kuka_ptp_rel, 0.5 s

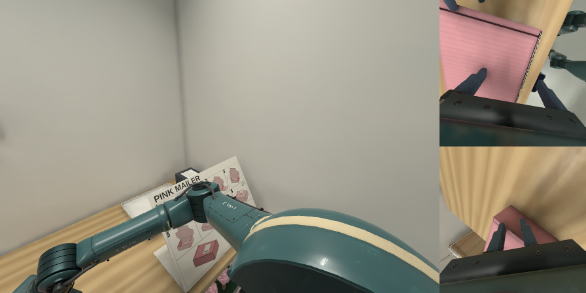R joints 71 31 -88 95 -124 57 128, 539 -45 939, 41 31 -86, -73 -45 -51, 31. L joints 91 24 -108 93 89 -72 -29, 464 78 947, 1 -1 -100, -99 13 -1, 105. Torso joints 471. Base. Head -57 20. Camera 78 -79 1440, 51 -79 -34, -84 -54 0

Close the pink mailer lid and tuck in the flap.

R: PTP_REL {A1 2.77, A2 0.99, A3 1.64, A4 2.86, A5 2.41, A6 3.34, A7 0.27}
R: GRIP(29.9)
L: PTP_REL {A1 3.84, A2 0.90, A3 0.99, A4 2.32, A5 2.88, A6 -2.34, A7 0.56}
L: GRIP(104.7)
